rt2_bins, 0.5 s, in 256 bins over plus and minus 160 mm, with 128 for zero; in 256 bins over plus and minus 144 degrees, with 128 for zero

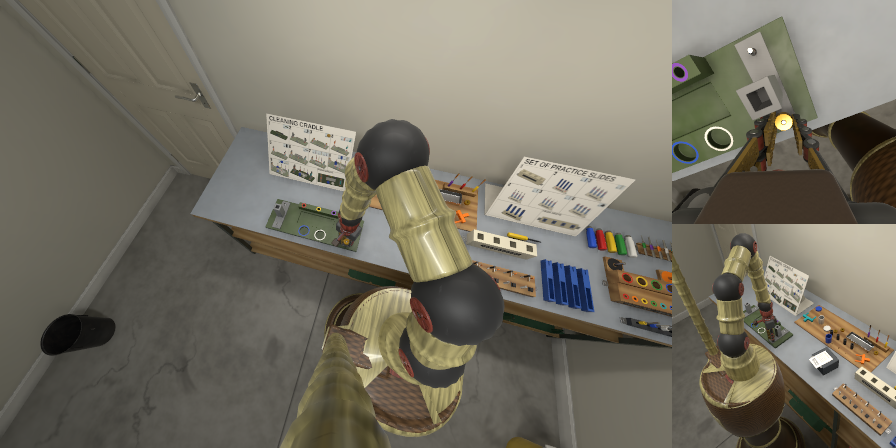R 354 265 49, -1 0 -100, -31 -95 0, 25. Base. Camera 32 214 1011, 37 12 -92, 31 -95 0

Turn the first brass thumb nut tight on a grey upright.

0 128 128 128 128 128 121 178 128 128 128
